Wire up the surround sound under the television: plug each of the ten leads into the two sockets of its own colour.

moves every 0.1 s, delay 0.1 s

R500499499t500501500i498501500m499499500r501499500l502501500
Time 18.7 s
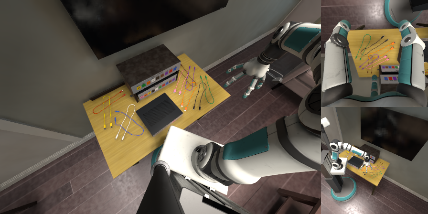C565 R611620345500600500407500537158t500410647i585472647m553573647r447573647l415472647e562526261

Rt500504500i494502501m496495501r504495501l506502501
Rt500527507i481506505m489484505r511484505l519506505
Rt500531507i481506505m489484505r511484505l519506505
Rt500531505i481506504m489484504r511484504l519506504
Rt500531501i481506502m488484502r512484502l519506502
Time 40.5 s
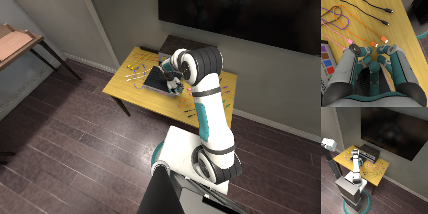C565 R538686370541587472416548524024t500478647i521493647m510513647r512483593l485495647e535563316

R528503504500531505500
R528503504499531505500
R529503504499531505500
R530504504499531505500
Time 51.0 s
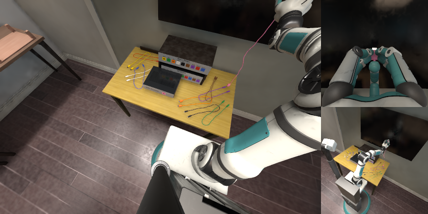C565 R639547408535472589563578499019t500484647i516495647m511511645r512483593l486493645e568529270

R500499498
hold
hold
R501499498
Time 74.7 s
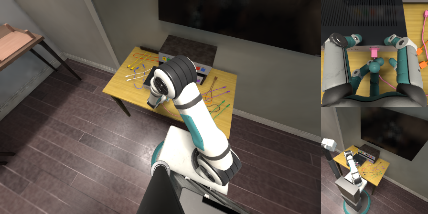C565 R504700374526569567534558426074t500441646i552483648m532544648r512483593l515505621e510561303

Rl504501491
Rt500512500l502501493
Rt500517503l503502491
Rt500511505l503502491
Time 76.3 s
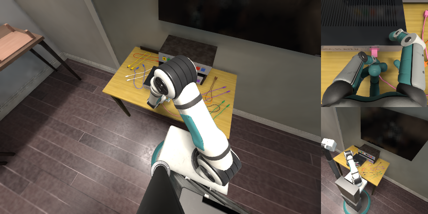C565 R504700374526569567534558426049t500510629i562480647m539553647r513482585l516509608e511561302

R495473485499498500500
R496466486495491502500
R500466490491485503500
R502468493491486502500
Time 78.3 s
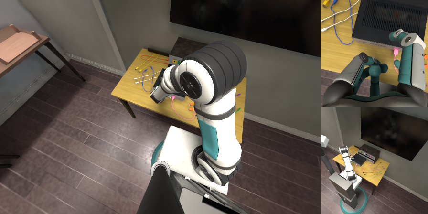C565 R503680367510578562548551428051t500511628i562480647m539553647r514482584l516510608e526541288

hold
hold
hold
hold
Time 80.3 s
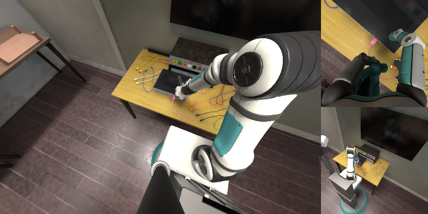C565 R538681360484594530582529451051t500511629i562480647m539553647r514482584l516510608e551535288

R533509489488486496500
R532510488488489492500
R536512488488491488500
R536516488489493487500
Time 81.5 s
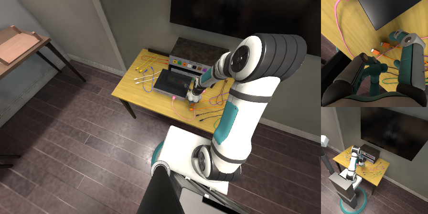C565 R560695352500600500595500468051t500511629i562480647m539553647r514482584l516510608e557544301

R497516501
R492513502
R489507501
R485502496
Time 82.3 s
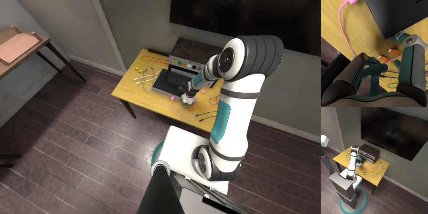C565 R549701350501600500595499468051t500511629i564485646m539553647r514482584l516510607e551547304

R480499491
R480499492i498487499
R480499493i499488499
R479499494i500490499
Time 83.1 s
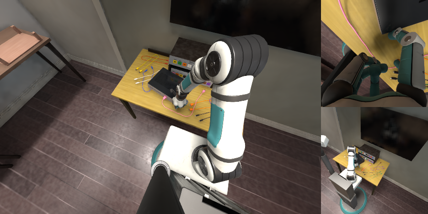C565 R533700345501600500595499467051t500512628i563479647m539553647r514482584l516510607e542546302

R502489494i504504500
R504480496i500503500
R502477504i497500500
R502486523i496498500
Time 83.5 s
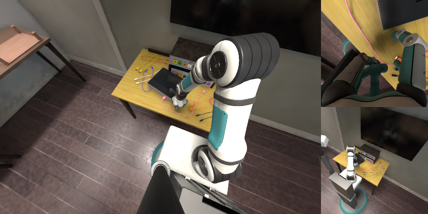C565 R533694344500600500595500468051t500511629i565482647m539553647r514482584l516510607e543541297

R502496540
R503500547500501500500
R503499548500502500500i499500500
R503499547
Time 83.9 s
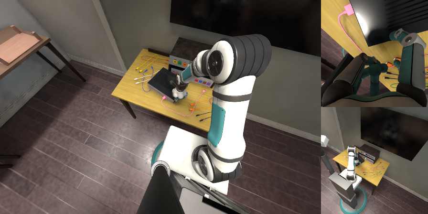C565 R534693364500600500594499467051t500512629i563480647m539553647r514482584l516510607e544548304

R503499546501501500500
R503499546501501500500
R502498546
R502498546501501500500
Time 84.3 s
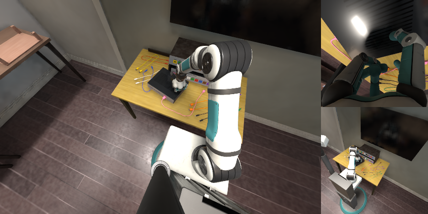C565 R535693384501600500594499466051t500512628i563480647m539553647r514482584l516510607e545557314

R503499546501502500500
R503499546
R503499547500501500500
R502499547501501500500
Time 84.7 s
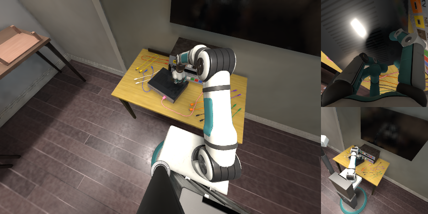C565 R536693405501600499593499464051t500511629i563480647m539553647r514482584l516510607e545571323

R502499540501501500500
R502498522
hold
Ri504499499
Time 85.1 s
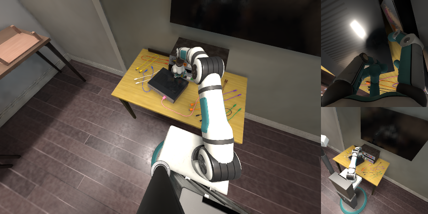C565 R536693416501600500593499463051t500512629i559480647m539553647r514482584l516510607e545580327

Ri507499498
Ri510498497
Ri513498497
R502498502i515498497
R504501503500498501500i516498497
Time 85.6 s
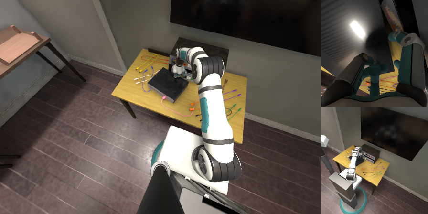C565 R536693416501600500593499463051t500512628i562480646m539553647r514482584l516510607e545580328

R506505505500497501500
R505512505i511499497
R503517504i508499498
R501519501i506500499
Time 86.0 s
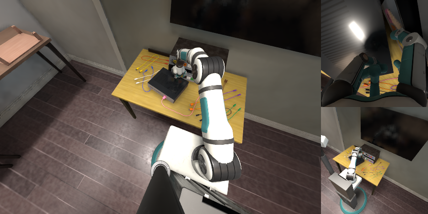C565 R537696418501600504594501467051t500511629i563479646m539553647r514482584l516510607e546582329

R499513497i507501500
R497504491i507502500
R491501488i506503500
R477499493499500500500i500502500m498500500
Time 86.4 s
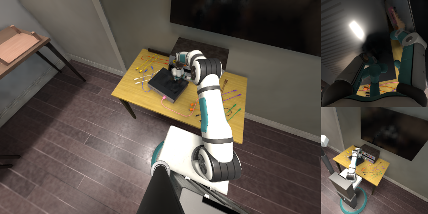C565 R536701414500600501594500466052t500512629i568480646m542554646r514482584l516510607e545582328

R465499499499499500500i493499501m492497501
R461499500499497500500i485495500m484489501
R466499496499495500500i480493500m483489501
R477498488500494501500i479493500m484488501
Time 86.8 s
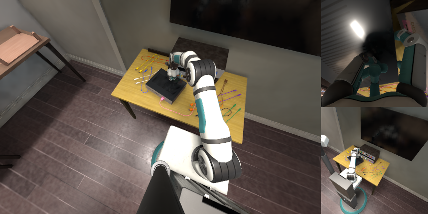C565 R523701414501600500595499469054t500512628i564481646m540558646r514482584l516510607e537586328

R486498482500493501500i482493499m487486500
R490498479500493501500i489497500m493487500
R489499479500494500500i497502500m502491499
R489498479500494500500
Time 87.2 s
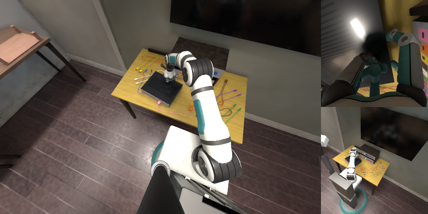C565 R517701408500600500598500478043t500511629i554474647m529546647r514482584l516510607e535580325

R490498479500493500500
R490499479500493501500
R489499478500493501500
R489499477500494500500i501501500m504510501
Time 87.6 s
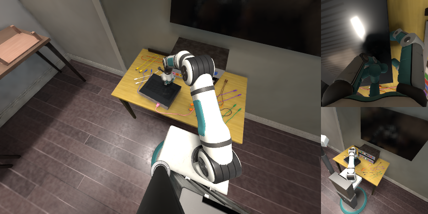C565 R513701401500600501599500487044t500512629i561479647m534544646r514482584l516510607e533574322

R491499480499494500500i502502499m507517499
R495499487i502502499m507518499
R498499494500498500500i496500499m503506499
Ri491499500m500497500
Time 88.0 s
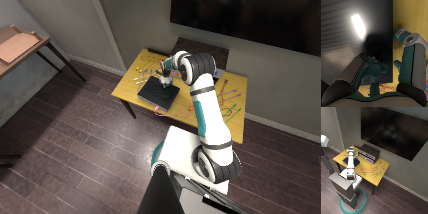C565 R510701396500600500600500493055t500512628i567481646m540559646r514482584l516510607e532572321

Ri486497501m498494501
R501497498i482495502
R503494502i482493501
R503488504i482494500
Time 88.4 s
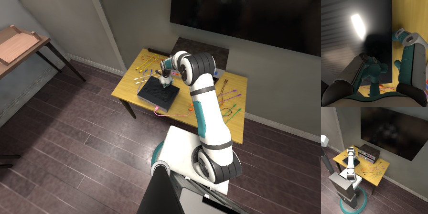C565 R510700396501600500600499493051t500511629i561479647m539554647r514482584l516510607e532572320

R502478502i489497500m500499500
R500470500i498502500
R500471499i509505500
R501478499i513505500
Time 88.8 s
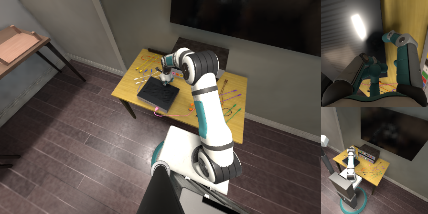C565 R510691398500600500600500493051t500512629i550476647m539553647r514482584l516510607e533567318

R501488499
hold
Ri503500499
hold
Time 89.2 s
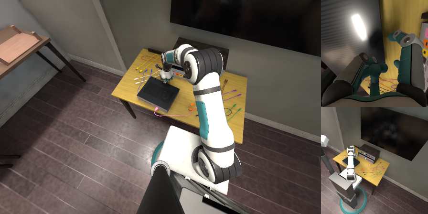C565 R511687397500600500600500493051t500512628i561480647m539553647r514482584l516510607e534565317

Rt500489512i484505500m490486500l499495508
Rt500483510i490503503m493490502l494494513
Rt500483509i491503503m496494504l492493514
Rt500483506i491503502m495494503l490495513
Rt500483507i488504501m495494503l489495513
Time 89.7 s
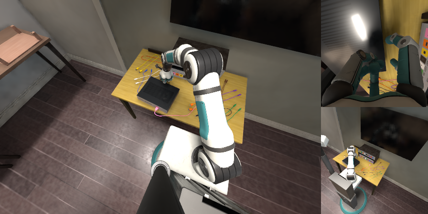C565 R511687397500600500600500493038t500496639i552483649m533545649r512483591l510504620e534565317

Rt500487505i487504500m493491501r500500501l488496512
Rt500492503i487504499m493490500l488496511
Rt500496501i487504498m492489499l490497508
Rt500497502i487504498m492489499l493498507
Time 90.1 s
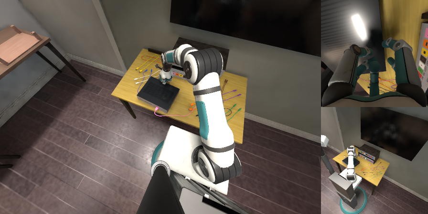C565 R511687397500600500600500493040t500481645i537488649m525535651r512483593l497499634e534565317

Ri488504498m493490499l495498505
Ri490503498m493490498l496499505
Rm492490498l496499505
Rm492490497l496499504
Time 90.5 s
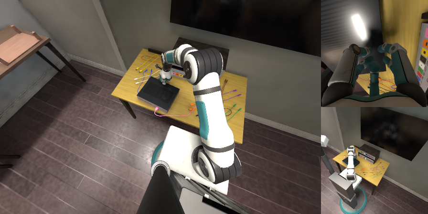C565 R511687398500600500600500493032t500478647i524492647m517523649r512483593l490497641e534565317

R503495498501502501500m494492497l496498504
R512485498502506502500l497499503
R524479497505512504500m498497499
R539489493509519506500
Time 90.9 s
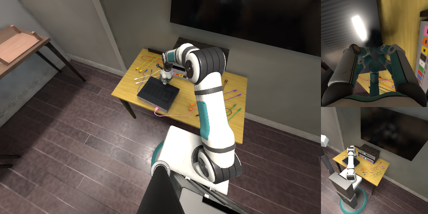C565 R514683397498600503599502487024t500478647i522493646m510514647r512483593l485495646e537559314

R549501490512524508500
R550507489514525510500
R548508488515524508500
R549509487515523504500
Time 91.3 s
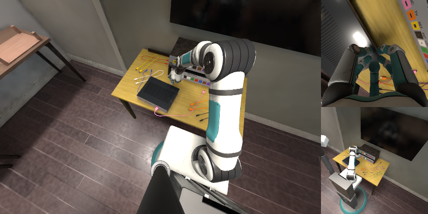C565 R534684394490597523587520456023t500478647i522493646m509513646r512483593l485495647e548550307

R548509486514523502500
R546509487513522500500
R543510487512522500500
R541511487513522500500
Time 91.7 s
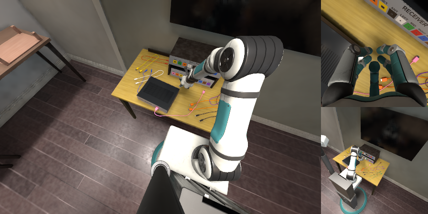C565 R554688390499590544567533434023t500478647i522493646m509513646r512483593l485495647e555547305

R542512487514522500500
R543513487515524500500
R543514488515526500500
R543517486512526497500
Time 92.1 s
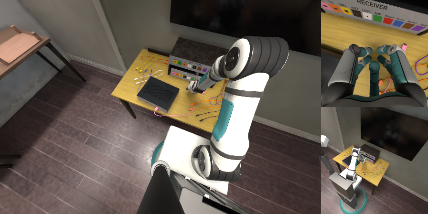C565 R572693385517579559541549423023t500478647i522493646m509513646r512483593l485495647e559551309

R539521486509523496500
R525526490506515497500
R512525495504508498500
R504514497
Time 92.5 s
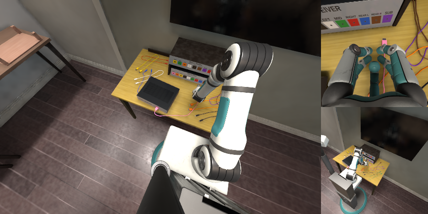C565 R587703381537570561521558421023t500478647i522493646m509513646r512483593l485495647e561562317

hold
R500499499
hold
hold
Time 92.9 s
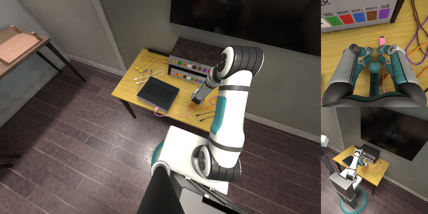C565 R587705381538569561520558421023t500478647i522493646m509513646r512483593l485495647e561563318

hold
hold
Rm503503500l496498500
hold
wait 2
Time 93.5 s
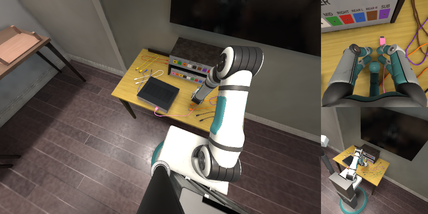C565 R587705381538569561520558421025t500478647i522493646m511515646r512483593l482494646e561563318

Rl499500500
hold
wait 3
R514505507
R527510515500499500500
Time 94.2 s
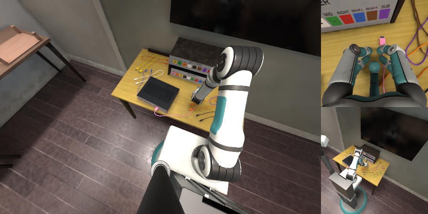C565 R590706382538569561520558421026t500478647i522493646m512516646r512483593l481494646e563564319

R533513517
R530512516
R518510509500499500500
R506508502
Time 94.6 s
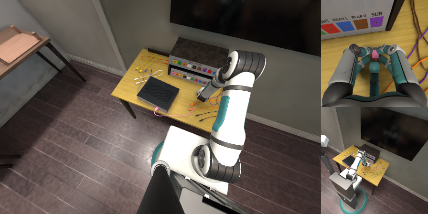C565 R601712389537570561521558421026t500478647i522493646m512516646r512483593l481494646e571571321

R500505499
R500502499
hold
R501500499
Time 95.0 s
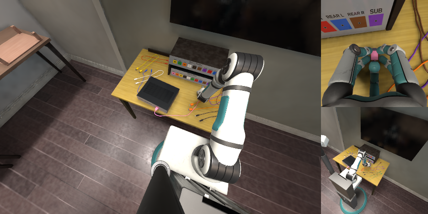C565 R601714389537570561522558421026t500478647i522493646m512516646r512483593l481494646e571572322

hold
R500499499
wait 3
Rt500506500i494502500m493491497l510504497
Rm491488492l515505492
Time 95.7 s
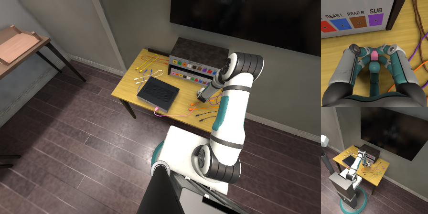C565 R601714389537570561522558421024t500479647i521493646m511515646r512483593l482494646e571572322

Rm491488492l515505492
Rm489488490l515506490
hold
Rm488490492l513508491
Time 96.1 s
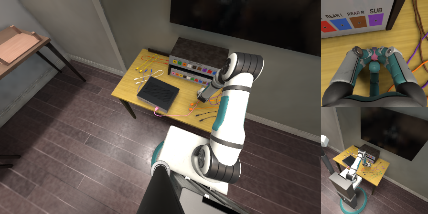C565 R601714389537570561522558421019t500484647i516495646m511511645r512483593l486493645e571572322

hold
Rl513508492
hold
hold
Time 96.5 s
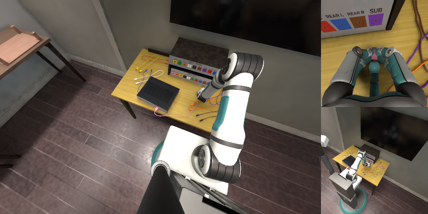C565 R601714389537570561522558421019t500484647i516495646m511511645r512483593l486493645e571572322

R500485499
R499469498
R495460496500500501500
R490458494
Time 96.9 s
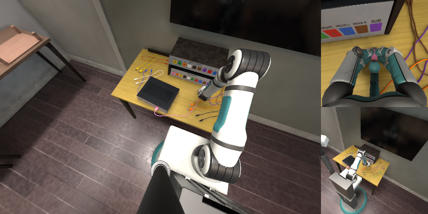C565 R600703388537570561521558421019t500484647i516495646m511511645r512483593l486493645e569563317

R485458493499499501500
R482459490
R480461488499499502500
R479462488499498502500
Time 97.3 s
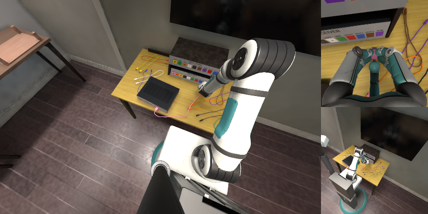C565 R592685384535571561521557421019t500484647i516495646m511511645r512483593l486493645e564548305

R478462488500498502500
R478462487501498502500
R478463486501498502500
R478464486501498502500
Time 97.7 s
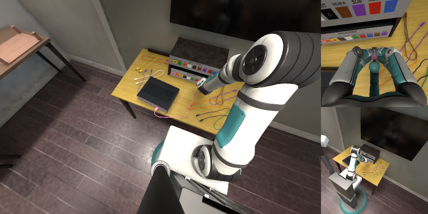C565 R582669379531572563522559422019t500484647i516495646m511511645r512483593l486493645e558536289

R477465487502498503500
R477466487502498503500
R476467487502497503500
R476468487503497503500
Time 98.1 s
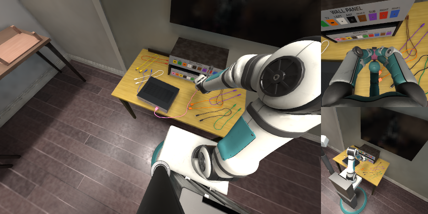C565 R571654374526571566523562425019t500484647i516495646m511511645r512483593l486493645e554528272

R475470488504497503500
R474471490504497504500
R473472492504496504500
R472474493504496504500
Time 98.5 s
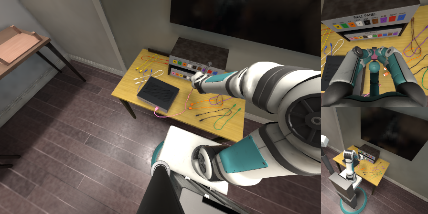C565 R559642370519568571523567430019t500484647i516495646m511511645r512483593l486493645e553525256

R470477494504496504500
R469479496503496504500
R468481498503496503500
R467483499503495503500
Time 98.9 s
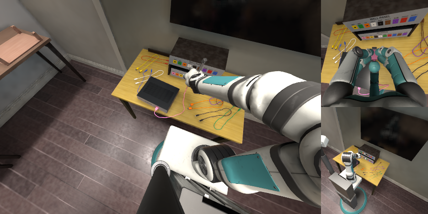C565 R545632369511565575523572435019t500484647i516495646m511511645r512483593l486493645e554524247

R467485499503495503500
R467487499503496503500
R467487500503496503500
R467487500502496503500
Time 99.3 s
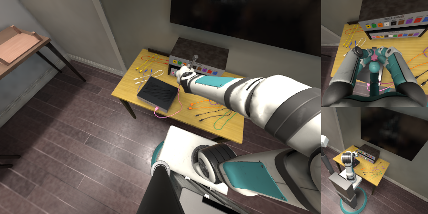C565 R530627369504562579524576439019t500484647i516495646m511511645r512483593l486493645e554524244

R467488500502496503500
R467489500502496503500
R468489500502496502500
R468489500502496502500
